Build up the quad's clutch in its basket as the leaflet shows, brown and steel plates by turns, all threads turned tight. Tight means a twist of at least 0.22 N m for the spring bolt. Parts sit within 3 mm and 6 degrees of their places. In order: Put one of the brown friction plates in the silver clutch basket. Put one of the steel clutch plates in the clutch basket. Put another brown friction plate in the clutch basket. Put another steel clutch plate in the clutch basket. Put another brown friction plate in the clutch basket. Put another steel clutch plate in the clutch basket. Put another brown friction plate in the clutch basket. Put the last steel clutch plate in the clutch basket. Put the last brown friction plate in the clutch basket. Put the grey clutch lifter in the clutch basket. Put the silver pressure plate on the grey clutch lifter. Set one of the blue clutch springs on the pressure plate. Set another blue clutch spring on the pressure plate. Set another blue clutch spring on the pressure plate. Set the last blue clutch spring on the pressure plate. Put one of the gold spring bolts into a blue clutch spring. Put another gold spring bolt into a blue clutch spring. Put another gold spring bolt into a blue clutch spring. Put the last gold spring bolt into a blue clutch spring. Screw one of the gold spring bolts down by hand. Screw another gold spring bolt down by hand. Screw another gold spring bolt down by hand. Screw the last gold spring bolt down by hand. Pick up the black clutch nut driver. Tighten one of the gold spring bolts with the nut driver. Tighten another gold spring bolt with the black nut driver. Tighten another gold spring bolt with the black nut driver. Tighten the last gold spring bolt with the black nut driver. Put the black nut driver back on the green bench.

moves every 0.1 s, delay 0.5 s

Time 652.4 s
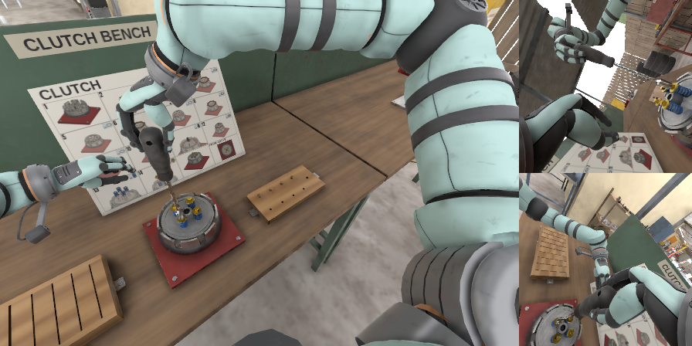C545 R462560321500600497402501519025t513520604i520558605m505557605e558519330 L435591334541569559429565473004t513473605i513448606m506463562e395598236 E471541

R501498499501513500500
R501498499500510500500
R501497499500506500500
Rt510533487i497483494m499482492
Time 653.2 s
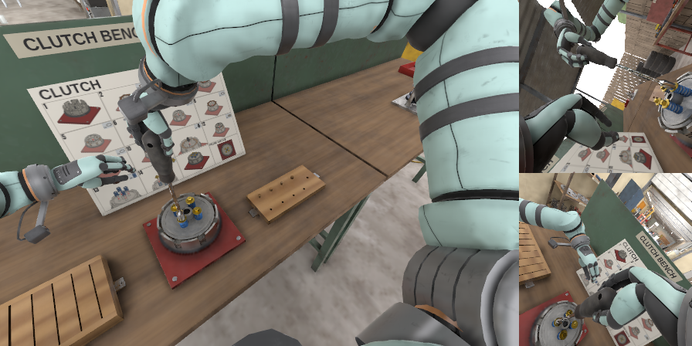C546 R463560321499600497417501556024t507520604i521556605m505558606e556511326 L435591334541569559429565472004t513473605i513448606m506463562e395598235 E471541

hold
R501498499500503500500
R501498499500506500500t512533486
R501498499500508500500
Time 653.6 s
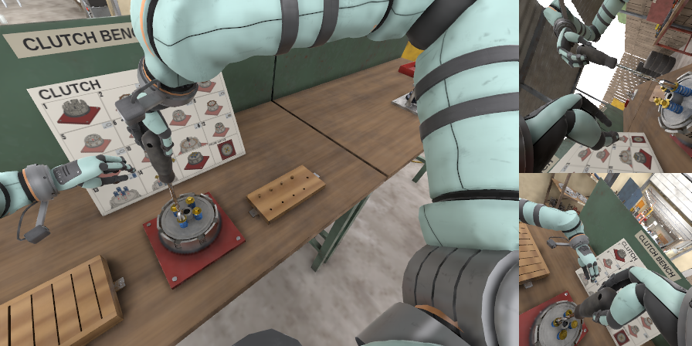C546 R463560321499600497418500557025t508520604i520556605m505558606e556510326 L435591334541569559429565472004t513473605i513448606m506463562e395598235 E471541

R501497499500509500500i496482493
R501497499500508500500
R501498499500506500500t513533486
R501498499500504500500
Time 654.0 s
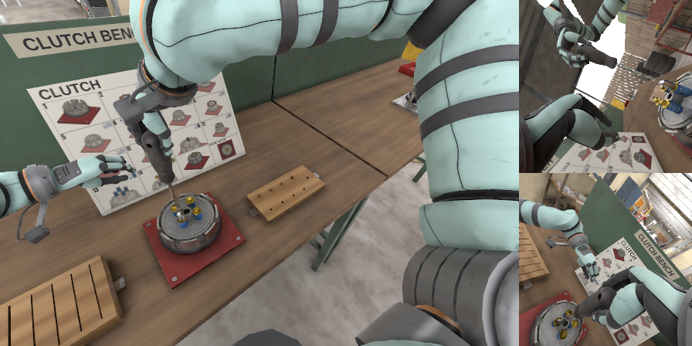C546 R463560321498600497419500559024t508520604i521557605m504557605e556510326 L435591334541569559429565472004t513473605i513448606m506463562e395598235 E471541

hold
hold
R501497499500503500500
R501497499500506500500t514534486
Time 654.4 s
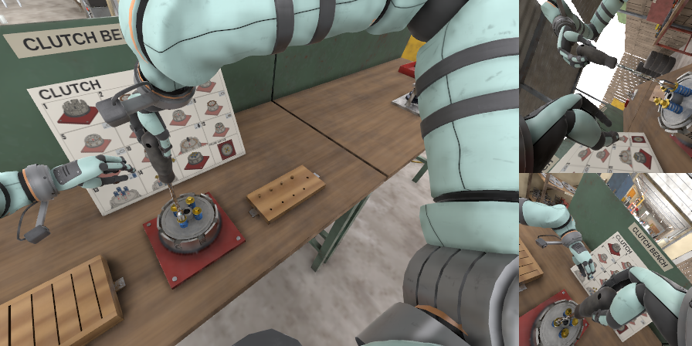C546 R463560321498600497426501567024t508520604i519557605m504557605e554508324 L435591334541569559429565472004t513473605i513448606m506463562e395598235 E471541

R501498499500508500500
R501498499500509500500
R501497499500509500500
R501497499500508500500
